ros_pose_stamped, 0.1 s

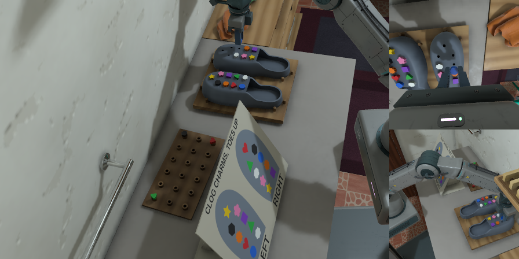R 513 -472 132, 0 0 -100, -29 -96 0, 20. Base. Camera 564 864 1272, 7 -63 -77, -100 -1 -8
pose: {position: {x: 0.5132, y: -0.4720, z: 0.1323}, orientation: {x: -0.989, y: 0.145, z: 0.001, w: 0.001}}
gripper: {position: 0.0196}
base: {forward: 0.0000, left: 0.0000, turn_left: 0.000}

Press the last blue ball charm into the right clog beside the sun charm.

pose: {position: {x: 0.5136, y: -0.4714, z: 0.1323}, orientation: {x: -0.989, y: 0.145, z: 0.001, w: 0.000}}
gripper: {position: 0.0168}
